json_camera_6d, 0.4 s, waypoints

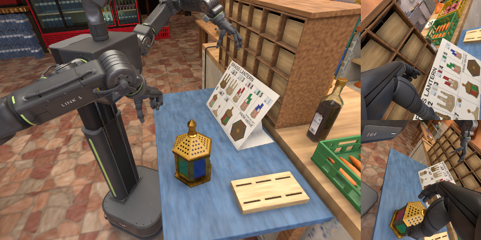R -96 -23 610, 6 80 60, 43 -56 71, 60, tips 12 3 104, 20 75 105, 5 76 105, -9 33 55, -18 33 50. L 222 -342 927, 6 80 60, -92 -20 35, 81, tips 13 10 103, 18 -89 104, 3 -90 105, -11 -90 102, -24 -88 86. Base. Camera 683, -6 -80 -60
{"right": {"position": [-0.096, -0.023, 0.610], "rotation": [-0.899, -0.216, 0.381, 0.434, -0.560, 0.705], "gripper": 0.060, "thumb": [0.012, 0.003, 0.104], "index": [0.020, 0.075, 0.105], "middle": [0.005, 0.076, 0.105], "ring": [-0.009, 0.033, 0.055], "little": [-0.018, 0.033, 0.050]}, "left": {"position": [0.222, -0.342, 0.927], "rotation": [-0.398, 0.569, -0.719, -0.916, -0.197, 0.350], "gripper": 0.081, "thumb": [0.013, 0.010, 0.103], "index": [0.018, -0.089, 0.104], "middle": [0.003, -0.090, 0.105], "ring": [-0.011, -0.090, 0.102], "little": [-0.024, -0.088, 0.086]}, "base": [0.000, 0.000, 0.000]}

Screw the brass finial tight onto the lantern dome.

{"done": true}
